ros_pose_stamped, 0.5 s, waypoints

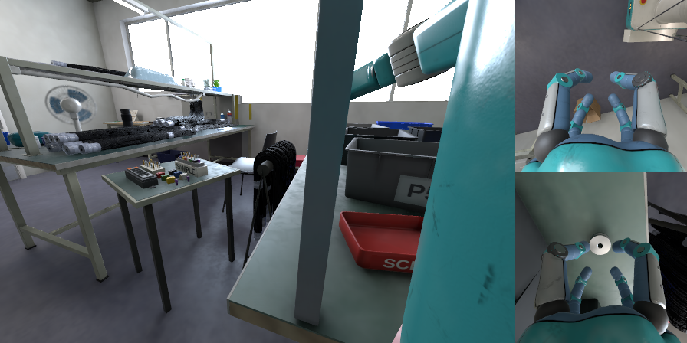R 393 -741 61, 1 0 -100, 71 -70 0, 46, tips 0 -30 123, 30 0 123, 0 30 123, -30 0 123. L 464 155 193, 0 0 -100, -73 -69 0, 38, tips 0 26 123, 25 0 123, 0 -26 123, -25 0 123. Base. Head -50 18. Camera 138 -71 235, 61 -73 -31, -76 -64 0
right_pose: {position: {x: 0.3927, y: -0.7410, z: 0.0612}, orientation: {x: 0.922, y: 0.386, z: 0.003, w: 0.001}}
right_gripper: {position: 0.0463}
right_thumb: {thumb_x: 0.0000, thumb_y: -0.0298, thumb_z: 0.1231}
right_index: {index_x: 0.0298, index_y: 0.0000, index_z: 0.1229}
right_middle: {middle_x: 0.0000, middle_y: 0.0299, middle_z: 0.1230}
right_ring: {ring_x: -0.0298, ring_y: 0.0000, ring_z: 0.1229}
left_pose: {position: {x: 0.4640, y: 0.1549, z: 0.1934}, orientation: {x: -0.918, y: 0.397, z: -0.002, w: 0.001}}
left_gripper: {position: 0.0382}
left_thumb: {thumb_x: 0.0000, thumb_y: 0.0260, thumb_z: 0.1227}
left_index: {index_x: 0.0254, index_y: 0.0000, index_z: 0.1230}
left_middle: {middle_x: 0.0000, middle_y: -0.0256, middle_z: 0.1230}
left_ring: {ring_x: -0.0254, ring_y: 0.0000, ring_z: 0.1230}
base: {forward: 0.0000, left: 0.0000, turn_left: 0.000}
head: {pan: -0.871, tilt: 0.311}

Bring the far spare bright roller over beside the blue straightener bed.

right_pose: {position: {x: 0.3919, y: -0.7390, z: 0.0125}, orientation: {x: 0.922, y: 0.387, z: 0.003, w: 0.001}}
right_gripper: {position: 0.0466}
right_thumb: {thumb_x: 0.0000, thumb_y: -0.0299, thumb_z: 0.1231}
right_index: {index_x: 0.0292, index_y: 0.0000, index_z: 0.1228}
right_middle: {middle_x: 0.0000, middle_y: 0.0302, middle_z: 0.1229}
right_ring: {ring_x: -0.0292, ring_y: 0.0000, ring_z: 0.1228}
left_pose: {position: {x: 0.4642, y: 0.1550, z: 0.1932}, orientation: {x: -0.918, y: 0.396, z: -0.002, w: 0.001}}
left_gripper: {position: 0.0384}
left_thumb: {thumb_x: 0.0000, thumb_y: 0.0261, thumb_z: 0.1227}
left_index: {index_x: 0.0257, index_y: 0.0000, index_z: 0.1231}
left_middle: {middle_x: 0.0000, middle_y: -0.0259, middle_z: 0.1231}
left_ring: {ring_x: -0.0257, ring_y: 0.0000, ring_z: 0.1231}
